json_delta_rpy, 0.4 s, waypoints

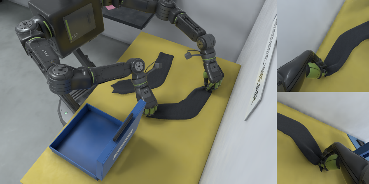R 580 -46 17, 4 -2 -100, 94 -35 4, 0, tips 15 38 126, 21 55 126, 4 51 127, -13 48 122, -28 52 110. L 701 243 17, 4 -1 -100, -92 40 -4, 0, tips 14 -36 126, 22 -51 126, 4 -53 126, -12 -50 122, -28 -52 110. Base. Camera 921 -498 906, -40 44 -80, 74 67 0

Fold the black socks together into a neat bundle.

{"right": {"position": {"x": 1.1, "y": 0.8, "z": 14.0}, "rotation": {"roll": -0.1, "pitch": 0.1, "yaw": 0.0}, "thumb": {"thumb_x": 2.0, "thumb_y": 16.8, "thumb_z": -4.5}, "index": {"index_x": -0.7, "index_y": -10.4, "index_z": -2.3}, "middle": {"middle_x": 0.8, "middle_y": -7.6, "middle_z": -2.7}, "ring": {"ring_x": 0.1, "ring_y": -0.8, "ring_z": -0.1}, "little": {"little_x": 0.5, "little_y": -2.4, "little_z": -0.1}}, "left": {"position": {"x": 0.8, "y": -1.3, "z": 14.4}, "rotation": {"roll": 0.0, "pitch": 0.1, "yaw": 0.0}, "grip": 0.01, "thumb": {"thumb_x": 5.0, "thumb_y": -38.0, "thumb_z": -18.0}, "index": {"index_x": -3.0, "index_y": 20.4, "index_z": -9.5}, "middle": {"middle_x": 0.8, "middle_y": 11.3, "middle_z": -6.0}, "ring": {"ring_x": 0.0, "ring_y": 3.2, "ring_z": 0.0}, "little": {"little_x": 0.5, "little_y": 2.4, "little_z": -0.1}}}
